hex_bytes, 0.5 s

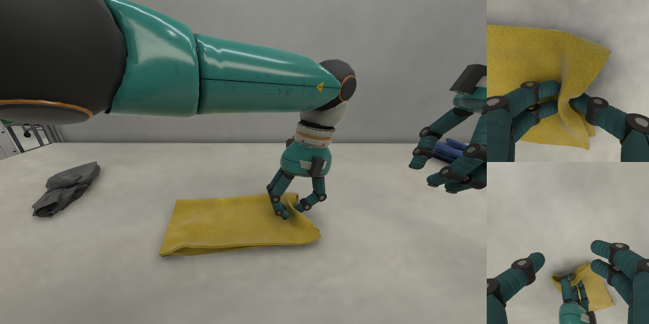R 287 121 234, -26 97 4, -30 -4 -95, 49, tips 0 -34 146, 12 32 147, -12 32 147. L 99 241 282, -11 99 -1, 99 11 10, 12, tips 0 12 140, 12 -16 143, -12 -16 143. Base. Head 0 25. Camera 1059, 0 42 91, 100 0 0

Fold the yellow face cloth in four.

8008008008008008009C78008008008008008008008008007F97B5821800800800FDB80086D85A8007C682F8007C483B800800800800800
